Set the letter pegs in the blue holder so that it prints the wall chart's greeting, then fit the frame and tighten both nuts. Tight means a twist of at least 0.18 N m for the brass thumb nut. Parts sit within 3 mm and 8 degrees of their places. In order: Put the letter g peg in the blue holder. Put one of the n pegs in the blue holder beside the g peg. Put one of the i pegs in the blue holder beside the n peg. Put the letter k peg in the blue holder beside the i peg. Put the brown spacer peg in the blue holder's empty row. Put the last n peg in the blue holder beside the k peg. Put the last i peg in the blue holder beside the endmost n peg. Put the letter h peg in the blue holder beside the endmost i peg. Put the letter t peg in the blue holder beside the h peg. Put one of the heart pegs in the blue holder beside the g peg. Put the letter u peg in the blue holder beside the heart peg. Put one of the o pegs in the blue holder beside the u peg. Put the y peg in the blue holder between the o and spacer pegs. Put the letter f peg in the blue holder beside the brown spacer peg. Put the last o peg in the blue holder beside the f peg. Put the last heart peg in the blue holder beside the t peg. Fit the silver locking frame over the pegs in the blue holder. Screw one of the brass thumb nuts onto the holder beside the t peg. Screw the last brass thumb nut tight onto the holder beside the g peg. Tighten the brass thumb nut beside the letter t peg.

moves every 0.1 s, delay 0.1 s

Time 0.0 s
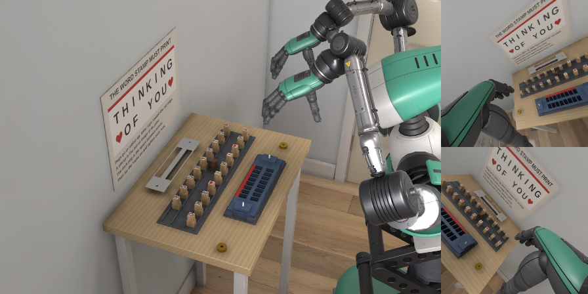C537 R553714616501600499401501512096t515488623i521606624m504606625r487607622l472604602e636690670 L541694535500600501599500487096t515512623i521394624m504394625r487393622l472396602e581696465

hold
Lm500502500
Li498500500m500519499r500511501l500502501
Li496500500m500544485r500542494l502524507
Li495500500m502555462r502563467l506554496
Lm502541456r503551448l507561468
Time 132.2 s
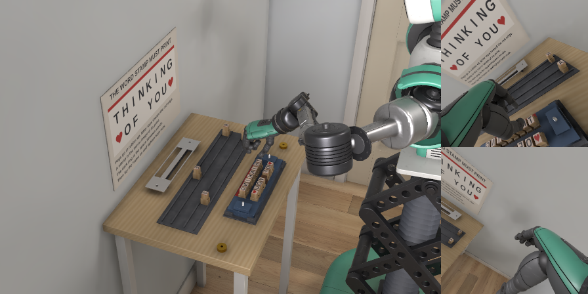C537 R560668658501600499408501538096t515488623i521606624m504606625r487607622l472604602e663630676 L523755580488599504592512464010t515471624i516435626m506456574r490460566l478461560e553683488

Lt499524502i502474502m498486535
Lt500534500i506469500m499458548
Lt501530497i506475497m500446539
Lt501519496i506484496m502456515
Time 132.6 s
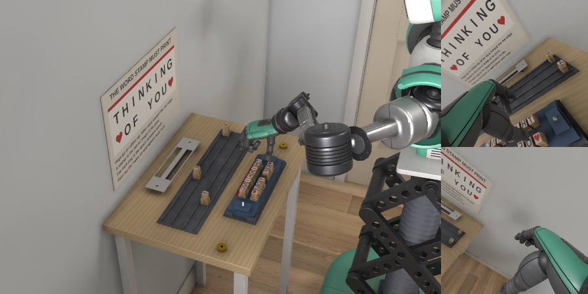C537 R560668658500600499408501538096t515488623i521606624m504606625r487607622l472604602e663630676 L523755580488599504592512464077t515504625i520402627m505420624r490460566l478461560e553683488

Lm502474502
Lm501488499
hold
hold
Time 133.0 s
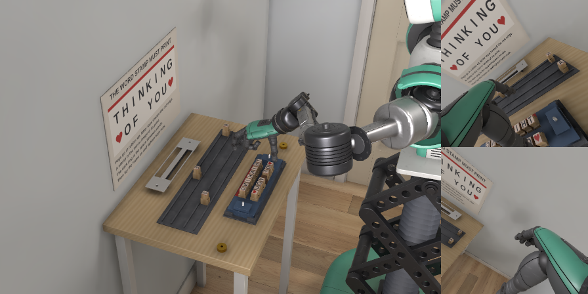C537 R560668658501600499408501538096t515488623i521606624m504606625r487607622l472604602e663630676 L523755580488599504592512464096t515512623i523399626m507394625r490460566l478461560e553683488

L482500503499500499500t500490502i501501500m500504500
L464500505t500489502i501506500m500510500e494494510
L452500507499500498500i500508499m500512500e492494514
L450500508500500498500t499495500m500511500e491495517
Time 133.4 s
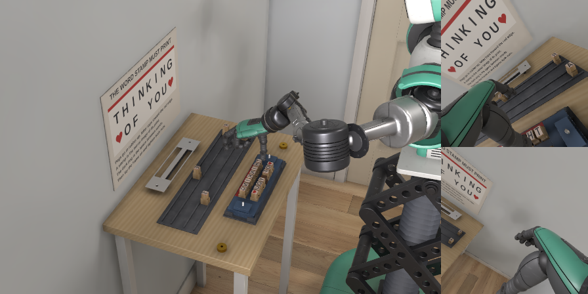C537 R560668658500600499408501538096t515488623i521606624m504606625r487607622l472604602e663630676 L511755582490599502593510464082t516502625i524406626m506403625r490460566l478461560e551681491

L449500508500501498500t499496500i500500499m500505500e490495520
L448499508500501498500t500496500i500502500m500504500e489498523
L448499508499500498500i500503500e489499525
L448499508499500498500t501489501i500508501m500506500r500499498l501500498e489502527
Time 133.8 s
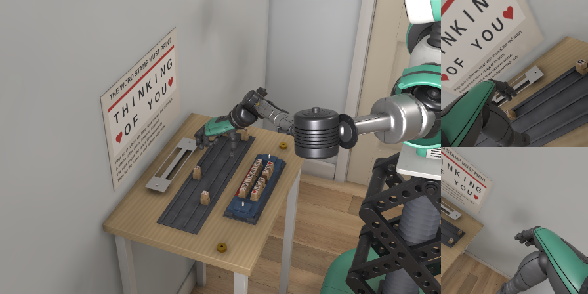C537 R560668658500600499408501538096t515488623i521606624m504606625r487607622l472604602e663630676 L490755585494600502593507463073t515498625i523409625m506410625r490460566l478461560e547680500

L448499508500500498500t500499500i500501500m500501500r500499500l501500500e489504530
L448501508500500498500t500491500i500504500m500504500r500500499l500500499e490505533
L452506507500500499500t499504499i500497499m500497500r500500501l500500501
L460514506499501499500m500498500
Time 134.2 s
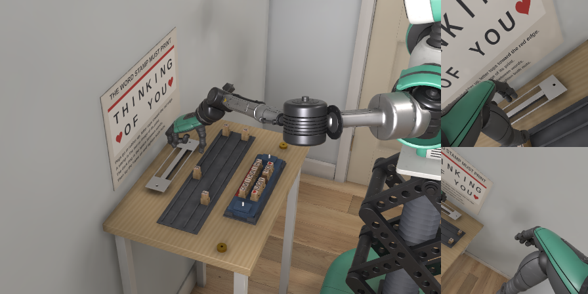C537 R560668658500600499408501538096t515488623i521606624m504606625r487607622l472604602e663630676 L470755588497600501593503463063t515491625i523413626m506413625r490460565l479461559e543682513

L476521503i500497500
L490525501500500499500
L499519499
hold
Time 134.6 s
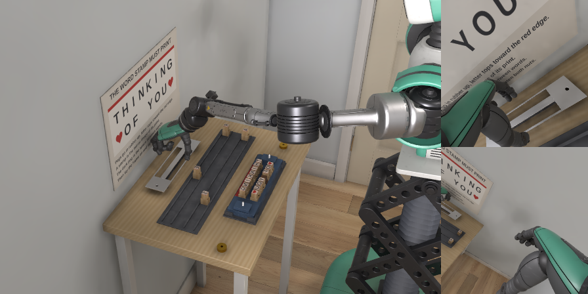C537 R560668658501600499408501538096t515488623i521606624m504606625r487607622l472604602e663630676 L464764589499600501593501462071t515496624i524410625m506411625r490460566l479461560e542688521

L500500500500500501500
hold
hold
L499504500
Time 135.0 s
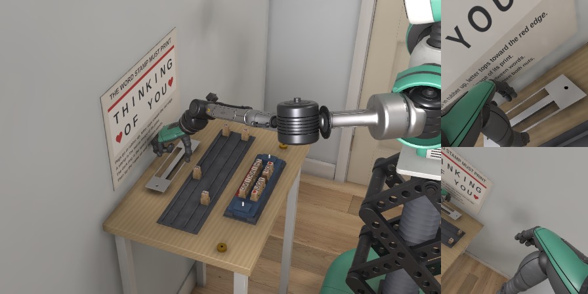C537 R560668658500600499408501538096t515488623i521606624m504606625r487607622l472604602e663630676 L464764589498600501592502462071t515496624i524410625m506411625r490460566l479461560e542688521

L498509499501500500500
L499512499
L500512500
L500509501
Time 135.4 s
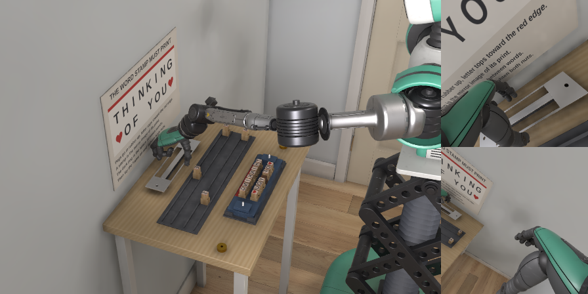C537 R560668658501600499408501538096t515488623i521606624m504606625r487607622l472604602e663630676 L463768589499600501592502462071t515496624i524410625m506411625r490460566l479461560e542690521

L500507501
L501504500
hold
hold
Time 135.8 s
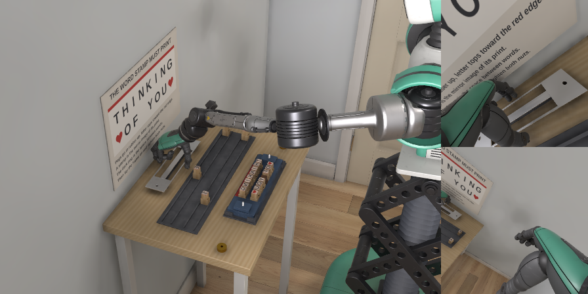C537 R560668658501600499408501538096t515488623i521606624m504606625r487607622l472604602e663630676 L463770589499600501592502462071t515496624i524410625m506411625r490460566l479461560e542692522

hold
Lt500496500i500502500m500503500
Lt500494500i500505500m500505500
Lm500505500
Lt500495500i500505500m500505500
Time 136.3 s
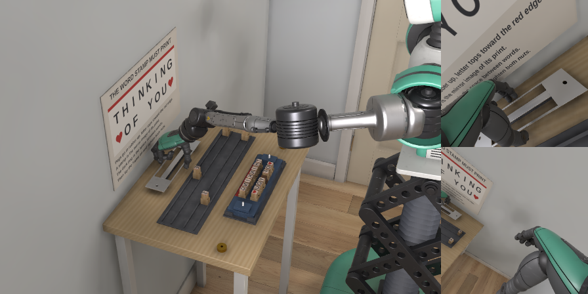C537 R560668658501600499408501538096t515488623i521606624m504606625r487607622l472604602e663630676 L463770589499600501592502462062t515491624i524414625m506415625r490460566l479461560e542692522

Lt500498500i500501500m500501500
Lt500494500i500503500m500503500r500500498l500500499
L500499500t501492500r500500497l500500497
L500498500i500503500m500504500l501500497
L500496500i500504500m500505499r500500497
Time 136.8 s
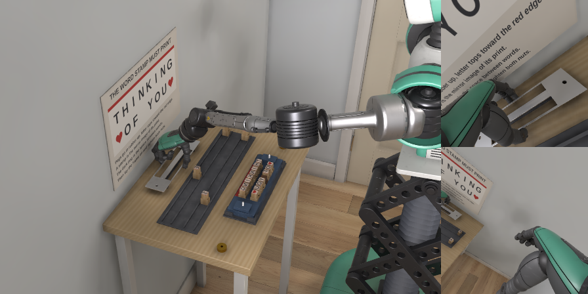C537 R560668658501600499408501538096t515488623i521606624m504606625r487607622l472604602e663630676 L463770589499600501592502462057t515488624i524416625m506416626r490460564l479461558e542692522

L500495500r500500497l501499498e500495500
L500495500t500493500l500500498e500496500
Lr500500497l500500498e500497501
L500499500500500499500l500500498
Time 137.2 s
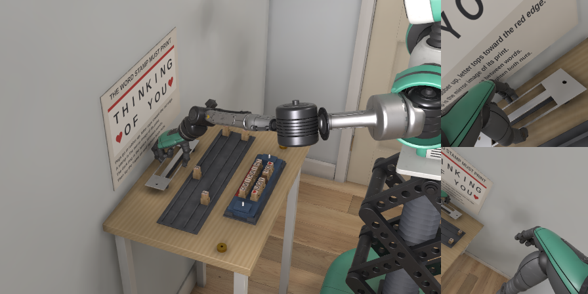C537 R560668658500600499408501538096t515488623i521606624m504606625r487607622l472604602e663630676 L463769589498600501592502462056t515489625i524417626m506417625r491460561l479460555e542691522

L500499500
Lr499499498l500499498
hold
hold
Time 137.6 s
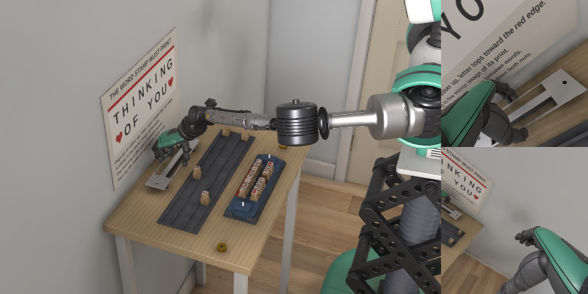C537 R560668658501600499408501538096t515488623i521606624m504606625r487607622l472604602e663630676 L463769589499600501592501462056t515489625i524417626m506417625r490459558l479460553e542691522

L500488500
L502478499t499492499r500498499l500499500
L512472495
L524475490
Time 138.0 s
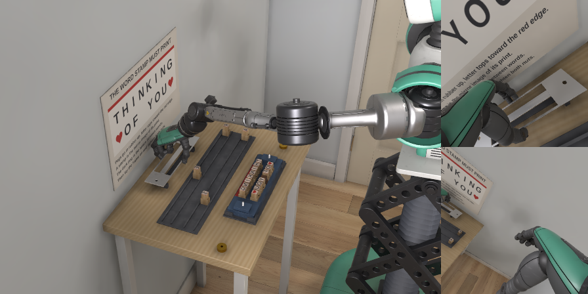C537 R559668658501600499408501538096t515488623i521606624m504606625r487607622l472604602e663630676 L464763589499600502593501462056t515489625i524417626m507417625r490458557l478459552e542687518

L537483485e508482462
L547493481e511486459
L552500479t501494500i500502500m500503500r500500501e514491458
L553500478e517495458
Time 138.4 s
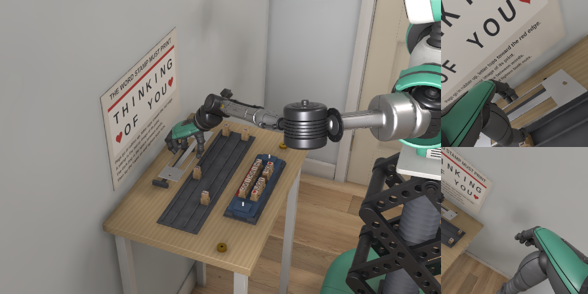C537 R560668658501600499408501538096t515488623i521606624m504606625r487607622l472604602e663630676 L479758583498600502593502462056t514488624i524417626m507417625r490457557l478458552e546681502

L553500479500501499500r500501501l501501501e518498461
L553501479e520502462
L553501479500501498500t500493499m500504499e522505464
L552500479e523504467
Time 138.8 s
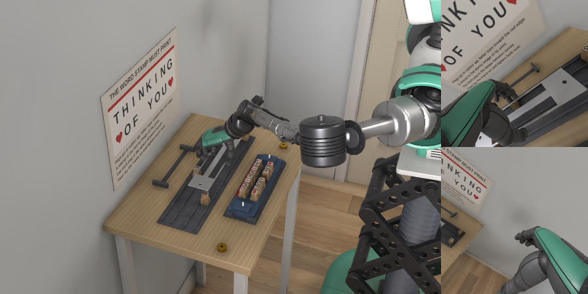C537 R560668658501600499408501538096t515488623i521606624m504606625r487607622l472604602e663631676 L498758575498600502592502461057t515489625i524417626m507417626r490458558l479459553e552681490

L549500480i500503499r500499499l500499499e523504470
L544501482i500503500e522507474
L534502487e518506479
L524504491t500494500m500503500
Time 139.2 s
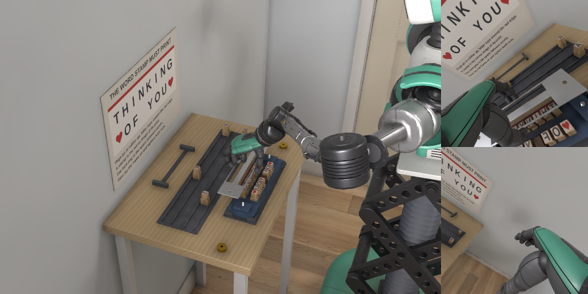C537 R560668658501600499408501538096t515488623i521606624m504606625r487607622l472604602e663630676 L519758566499600502592502461056t515489624i524417625m507417625r490457558l478459552e563684476

L513505495t500495500i499502500r500501501l500501501
L505502498
Lt500494500
Lt500493500i500503500
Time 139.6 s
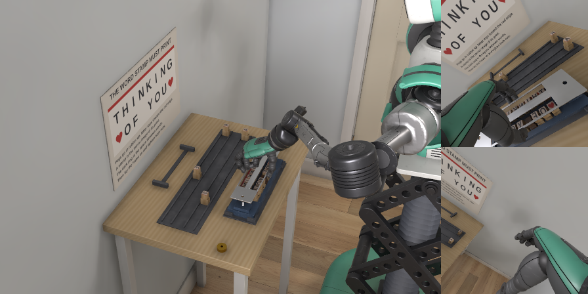C537 R560668658501600499408501538096t515488623i521606624m504606625r487607622l472604602e663630676 L523759565500600502592501461057t515489624i523417626m507417625r490458558l478459553e564685474

hold
L500501500499500501500t501492500m500504500
L500504500497500502500m500504499r500499499l501499499
L500506501497499502500
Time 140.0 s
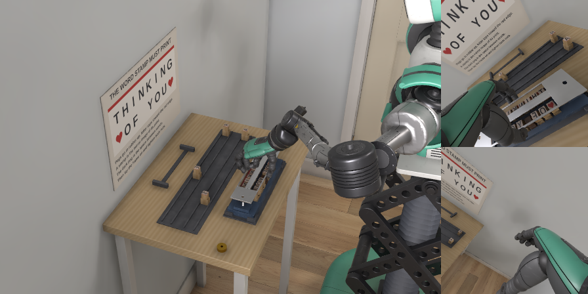C537 R560668658500600499408501538096t515488623i521606624m504606625r487607622l472604602e663630676 L523759564499600501592501461056t515488625i524417626m507417626r490458558l478459553e564685475

L500506501
L500506500
L501507500
L501507500
